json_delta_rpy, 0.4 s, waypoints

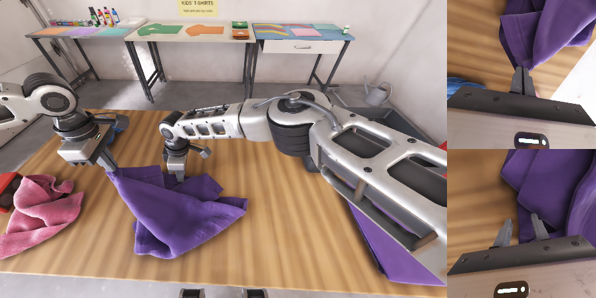R 442 145 37, 0 10 -99, -100 -4 0, 40. L 384 302 156, 0 0 -100, -100 -3 0, 2. Base. Head 0 48. Camera 119 0 519, 67 0 -74, 0 -100 0

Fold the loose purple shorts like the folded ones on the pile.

{"right": {"position": {"x": -0.1, "y": 3.4, "z": -10.2}, "rotation": {"roll": 0.0, "pitch": -0.3, "yaw": 0.7}}, "left": {"position": {"x": -0.1, "y": 0.1, "z": 0.1}, "grip": 0.01}, "base": {"forward": -0.1, "left": 0.0, "turn_left": 0.0}}
